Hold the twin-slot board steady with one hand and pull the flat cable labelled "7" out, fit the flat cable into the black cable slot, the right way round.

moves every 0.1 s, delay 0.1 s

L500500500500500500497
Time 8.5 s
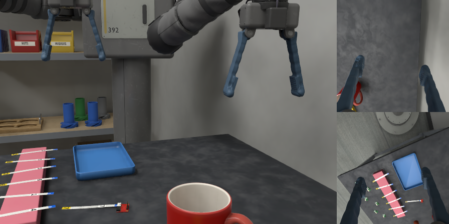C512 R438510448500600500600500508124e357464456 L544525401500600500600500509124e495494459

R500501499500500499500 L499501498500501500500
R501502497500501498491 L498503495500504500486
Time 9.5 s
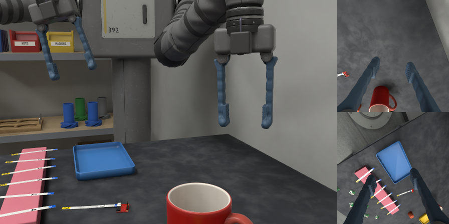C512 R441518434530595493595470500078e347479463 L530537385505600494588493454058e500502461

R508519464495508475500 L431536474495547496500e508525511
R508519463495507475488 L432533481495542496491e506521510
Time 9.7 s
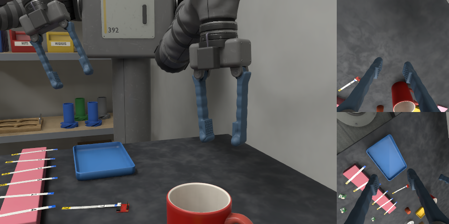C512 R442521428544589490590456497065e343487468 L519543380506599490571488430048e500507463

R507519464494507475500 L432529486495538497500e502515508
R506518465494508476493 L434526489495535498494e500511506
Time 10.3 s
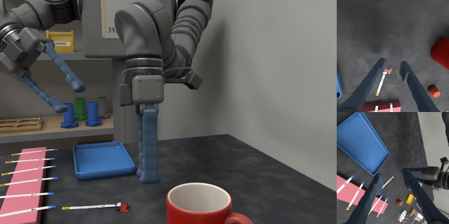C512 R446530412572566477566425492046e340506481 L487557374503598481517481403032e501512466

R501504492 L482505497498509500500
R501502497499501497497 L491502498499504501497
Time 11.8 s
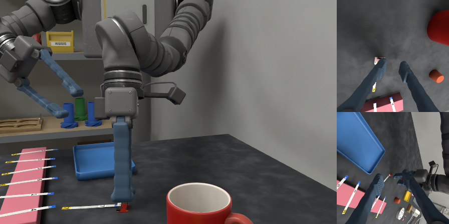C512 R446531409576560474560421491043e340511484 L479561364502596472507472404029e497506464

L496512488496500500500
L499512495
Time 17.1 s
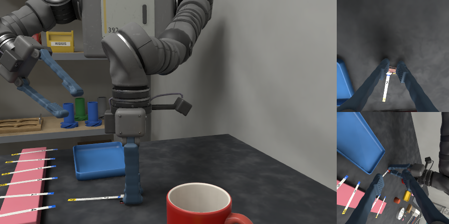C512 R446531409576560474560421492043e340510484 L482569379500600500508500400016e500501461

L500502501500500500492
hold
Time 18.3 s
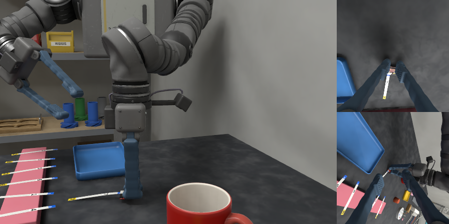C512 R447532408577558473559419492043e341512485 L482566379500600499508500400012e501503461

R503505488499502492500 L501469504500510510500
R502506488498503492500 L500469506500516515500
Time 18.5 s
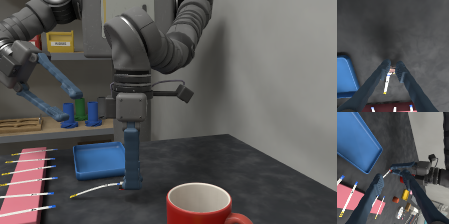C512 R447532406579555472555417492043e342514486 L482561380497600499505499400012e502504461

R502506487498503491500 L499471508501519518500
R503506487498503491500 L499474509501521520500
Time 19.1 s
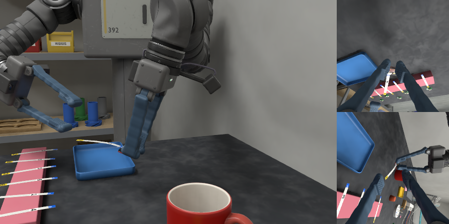C512 R450536399584542467542410492034e346521488 L481548384466594505472495404012e512507461

R536510483500501498492 L500494503500506506500
R540509484
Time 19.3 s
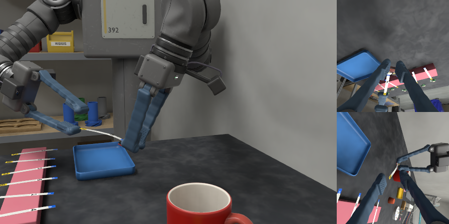C512 R455537397585541467541409492026e351524486 L481546385461592507467493406012e514506460

R540509484500500500496
R536508486 L500500500
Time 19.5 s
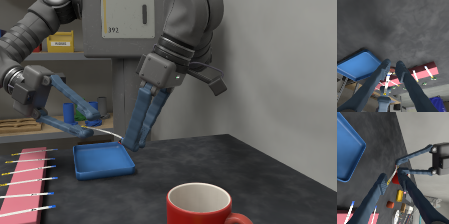C512 R462539394585540467540409491019e356525483 L481546385460591508466493406012e514506460

R530507488
R520505492
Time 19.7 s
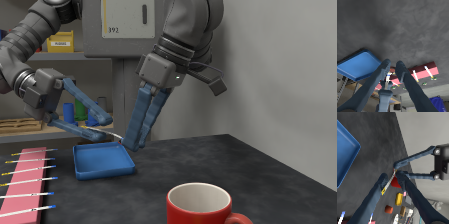C512 R469540391585541467540409492019e362526479 L481546385460591508466493406012e514506460

R511503496
R504501499
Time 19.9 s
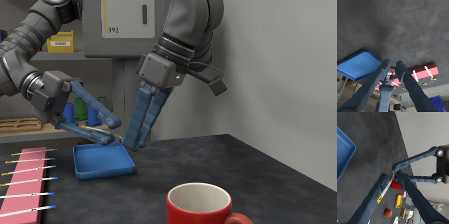C512 R472541390585541467540409492019e365526477 L481545385460591508466493406012e514506460

R501500500
hold
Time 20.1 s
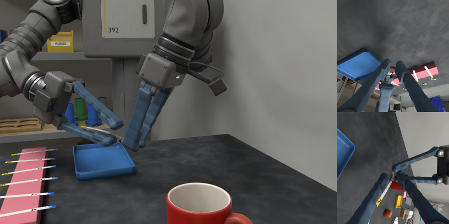C512 R473541390585541467540409492019e366526477 L481545385460591508466493406012e514506460

hold
R501500499500501500490
R503501499
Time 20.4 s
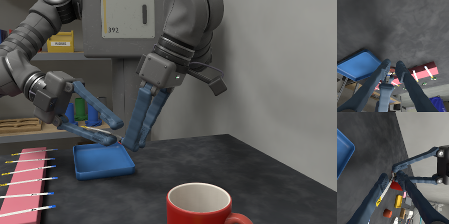C512 R473541390585541467540409492019e366526477 L481546385460591508466493406012e514506460

R506503498
R507504497499500499500
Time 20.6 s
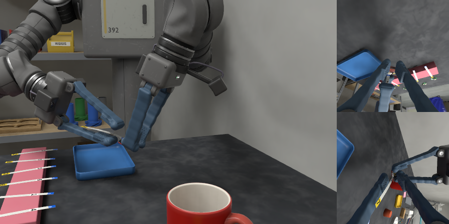C512 R473542390585541466540409491019e367526477 L481546385460591508466493406012e514506460

R508504496
R508504497
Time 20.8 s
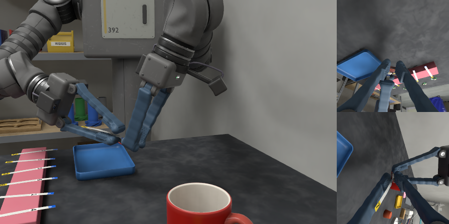C512 R475542389585540466540409492008e368527476 L481546385460591508466493406012e514506460

R508503498
R506502498
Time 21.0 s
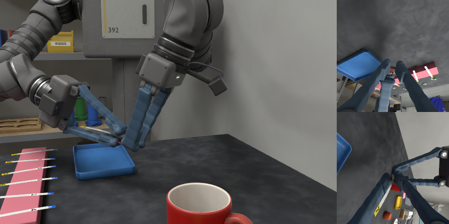C512 R476543389585540466540408492008e369527476 L481546385460591508466493406012e514506460

hold
hold
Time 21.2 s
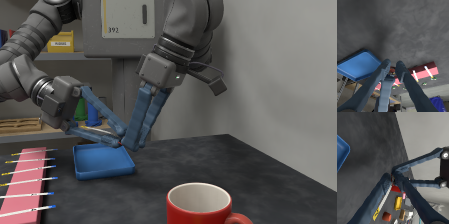C512 R477543388585540466540408492008e370527476 L481546385460591508466493406012e514506460

hold
R500500500500500500492
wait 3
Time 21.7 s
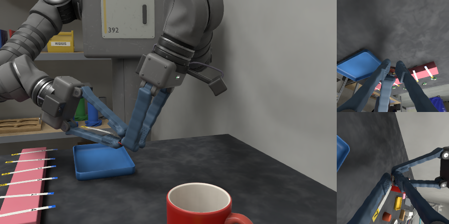C512 R477543388585540466540408492008e370527476 L481546385460591508466493406012e514506460

hold
hold
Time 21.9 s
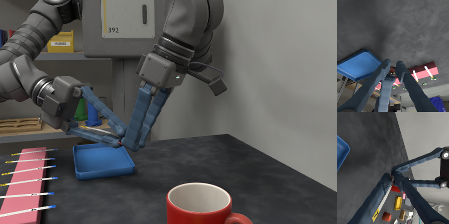C512 R477543388585540466540409492000e370527476 L481546385460591508466493406012e514506460

hold
hold
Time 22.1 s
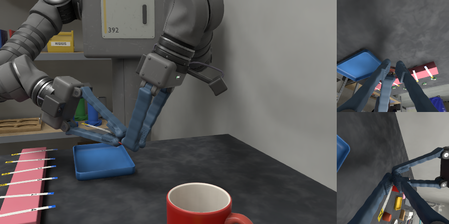C512 R477543388585540466540409492000e370527476 L481545385460591508466493406012e514506460

hold
R500500500
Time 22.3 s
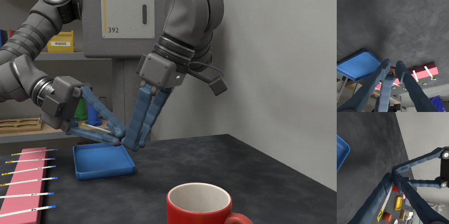C512 R477543388585540466540409492000e370527476 L481545385460591508466493406012e514506460

R499499501
R497499501
R495498502
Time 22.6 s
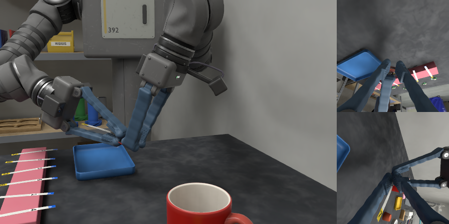C512 R477543388585540466540409492000e370527476 L481545385460591508466493406012e514506460

R493498502 L501500500500500500500
R493497503
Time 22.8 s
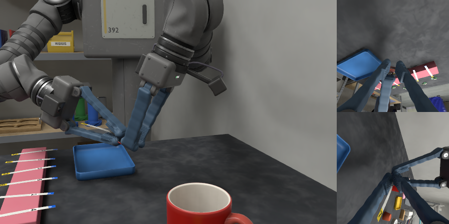C512 R477543388585540466540408492000e370527476 L481545385460591508466493406012e514506460

R493498502 L501500499
R496498501e499502503
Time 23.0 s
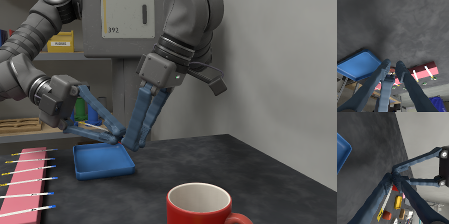C512 R475543389585540466540409492000e369527476 L481545385460591508466493406012e514506460

R497499498
R498499496 L500500500
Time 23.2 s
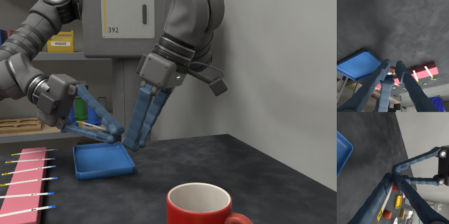C512 R474542389585540466540409492000e368527477 L481545385460591508466493406012e514506460

R498500494
R498499493
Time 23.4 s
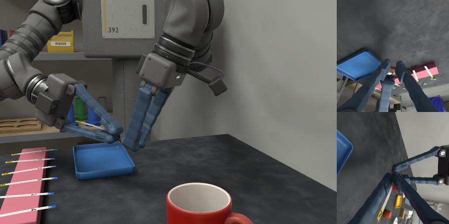C512 R474542389585540466540408492000e368527477 L481545385460591508466493406012e514506460

R498500494
R498500495
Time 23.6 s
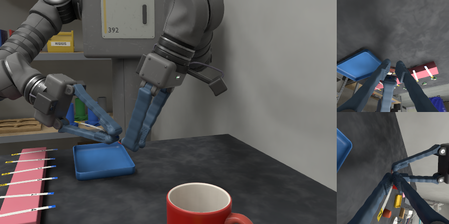C512 R474542388585540466539408492000e369527476 L481545385460591508466493406012e514506460

R500501497
R502501498
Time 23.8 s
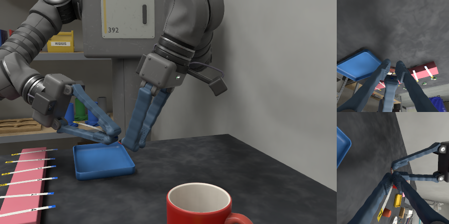C512 R473542387585540466540408492000e369527476 L481545385460591508466493406012e514506460

R503502498
hold
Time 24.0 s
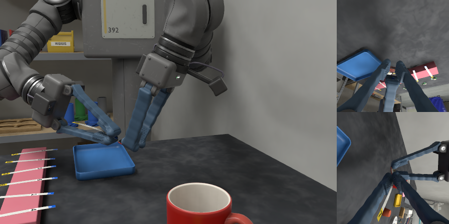C512 R473542386585540466540408492000e369527476 L481545385460591508466493406012e514506460

R501501499
R501500500
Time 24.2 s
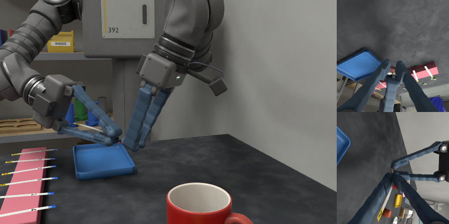C512 R474542386585540466540408492000e370527475 L481545385460591508466493406012e514506460

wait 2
R501500500
hold
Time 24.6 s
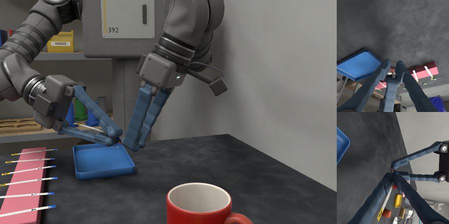C512 R474542386585540466540408492000e370527475 L481545385460591508466493406012e514506460

R502500500
R501500500
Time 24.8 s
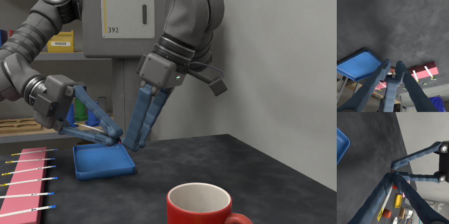C512 R474542386585540466540408492000e370527475 L481545385460591508466493406012e514506460

hold
hold
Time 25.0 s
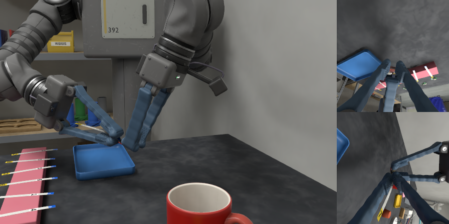C512 R475542386585540466540408492000e370527475 L481545385460591508466493406012e514506460

hold
R501501499
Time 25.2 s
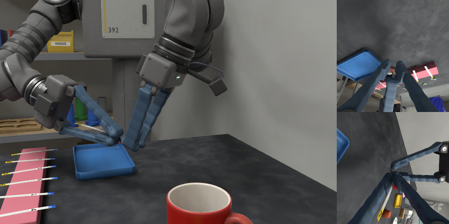C512 R475542386585540466540408492000e370527475 L481545385460591508466493406012e514506460

R502501498
hold
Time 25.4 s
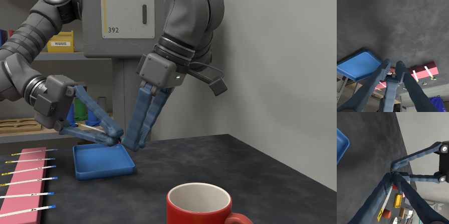C512 R475543386585540466540408492000e370527475 L481545385460591508466493406012e514506460

hold
hold
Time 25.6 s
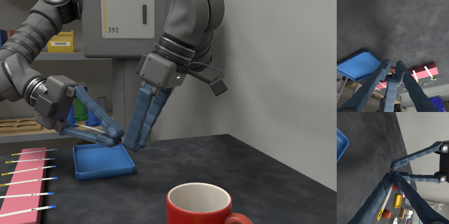C512 R475543385585540466540408492000e371527475 L481546385460591508466493406012e514506460

hold
R502501500
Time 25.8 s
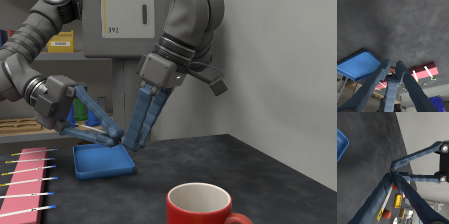C512 R475543385585540466540408492000e371527475 L481546385460591508466493406012e514506460

R503502499
hold
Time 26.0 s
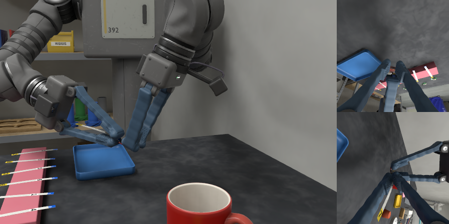C512 R475543385585540466540408492000e371527475 L481546385460591508466493406012e514506460

hold
hold
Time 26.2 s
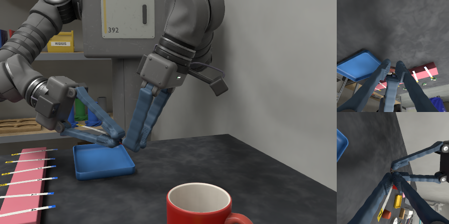C512 R475543385585540466540408492000e371527475 L481546385460591508466493406012e514506460

R503501500
R504501499
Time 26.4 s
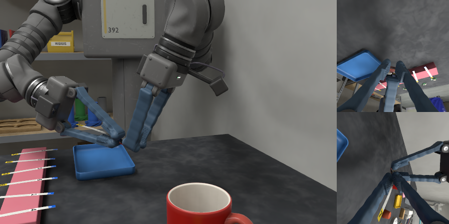C512 R475543385585540466540408492000e371527475 L481546385460591508466493406012e514506460

hold
hold
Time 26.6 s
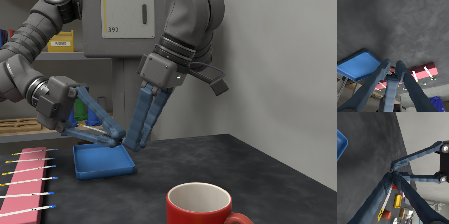C512 R476543385585540466540408492000e371527475 L482546385460591508466493406012e514506460

R502501500
hold
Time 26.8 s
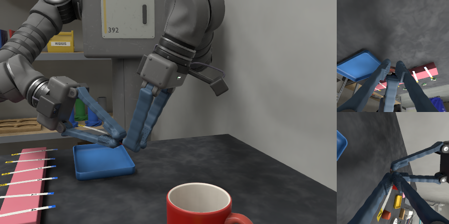C512 R476543385585540466540408492000e372527474 L482546385460591508466493406012e514506460

hold
hold
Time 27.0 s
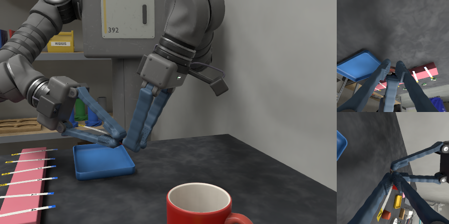C512 R476543385585540466540408492000e372527474 L482546385460591508466493406012e514506460

R503502499
R504502499
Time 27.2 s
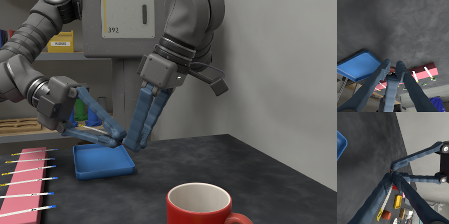C512 R476543385585540466540408492000e372527474 L482546385460591508466493406012e514506460

R504502499
hold
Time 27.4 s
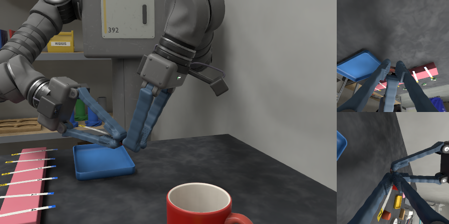C512 R476543385585540466540408492000e372527474 L482546385460591508466493406012e514506460

hold
R501501500
R499500501
R498500501
